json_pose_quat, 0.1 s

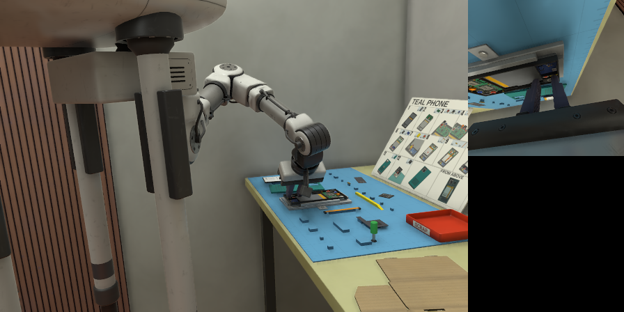R 578 -75 31, 39 52 -76, -80 60 0, 20. Base. Camera -228 -652 346, 69 69 -20, 70 -72 -6
{"arm": {"position": [0.578, -0.075, 0.031], "rotation": [0.308, -0.421, 0.839, 0.156], "gripper": 0.020}, "base": [0.000, 0.000, 0.000]}

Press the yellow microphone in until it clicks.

{"arm": {"position": [0.578, -0.075, 0.030], "rotation": [0.306, -0.423, 0.839, 0.155]}}
